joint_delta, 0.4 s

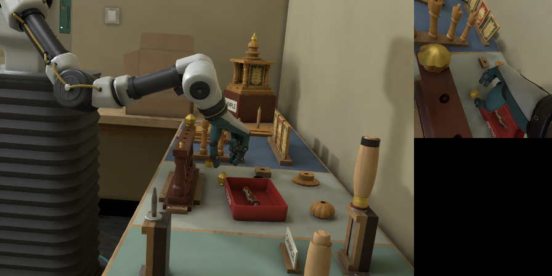R joints 38 19 74 42 -83 -43, 595 -308 843, 0 0 -100, 77 64 0, 38, tips 15 20 124, 24 73 125, 6 73 125, -10 40 66, -21 39 59. Torso joints 336. Base. Camera 568 -1233 1117, -2 97 -23, 100 4 7

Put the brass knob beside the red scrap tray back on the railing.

R495498490500512492501t500500500i500500500m500500500r500500500l500500500 B500500500
